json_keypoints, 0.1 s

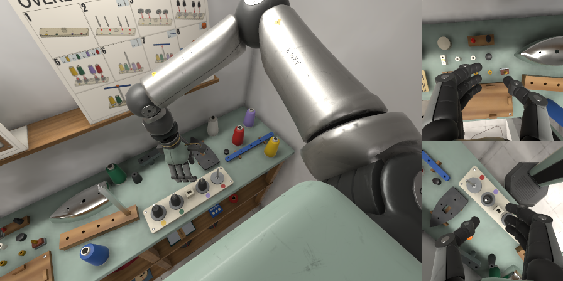R 436 -155 186, -18 -19 -96, -77 64 2, 48, tips 0 -33 145, 23 32 146, 0 32 147, -23 32 146. L 561 440 151, 29 -4 -95, -14 -99 0, 39, tips 0 29 145, 23 -28 146, 0 -28 146, -23 -28 147. Base. Camera 119 -39 753, 53 -34 -78, -54 -84 0
{"right": {"points": [457.5, -132.0, 301.7, 462.1, -176.7, 185.4, 410.1, -133.6, 186.5], "thumb": [0.0, -33.3, 144.7], "index": [23.0, 31.7, 146.4], "middle": [0.0, 32.0, 146.6], "ring": [-23.0, 31.7, 146.4]}, "left": {"points": [525.7, 445.4, 265.6, 556.9, 411.1, 151.0, 565.2, 469.8, 151.0], "thumb": [0.0, 29.1, 144.9], "index": [23.0, -27.6, 146.3], "middle": [0.0, -27.9, 146.3], "ring": [-23.0, -27.8, 146.7]}, "base": [0.0, 0.0, 0.000]}

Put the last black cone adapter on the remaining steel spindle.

{"right": {"points": [456.9, -123.2, 304.1, 469.9, -167.3, 188.1, 410.8, -133.1, 188.6], "thumb": [0.0, -33.5, 144.7], "index": [23.0, 31.5, 146.5], "middle": [0.0, 31.9, 146.7], "ring": [-23.0, 31.5, 146.4]}, "left": {"points": [525.9, 445.3, 265.6, 556.9, 410.7, 150.9, 565.4, 470.2, 151.0], "thumb": [0.0, 29.4, 145.0], "index": [23.0, -27.7, 146.2], "middle": [0.0, -28.0, 146.1], "ring": [-23.0, -27.2, 146.5]}, "base": [-0.1, -0.2, 0.000]}
